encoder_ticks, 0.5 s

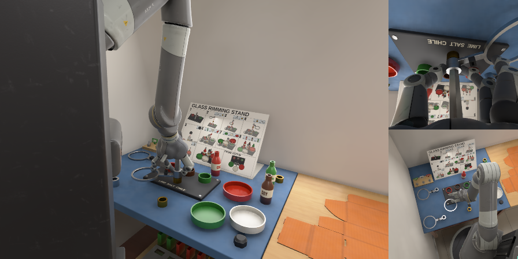R joints 61 42 11 140 4 -30 -92, 365 -311 69, 37 -25 -90, 64 76 5, 26, tips 0 -25 176, 30 94 176, 0 24 178, -30 99 175. Torso joints 883. Base. Camera -484 -128 499, 92 -26 -29, -26 -96 5
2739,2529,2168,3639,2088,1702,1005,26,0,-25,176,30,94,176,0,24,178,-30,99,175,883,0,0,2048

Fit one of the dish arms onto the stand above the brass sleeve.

2735,2539,2164,3632,2089,1700,1005,11,0,-18,174,30,94,176,0,10,173,-30,99,175,882,0,0,2048
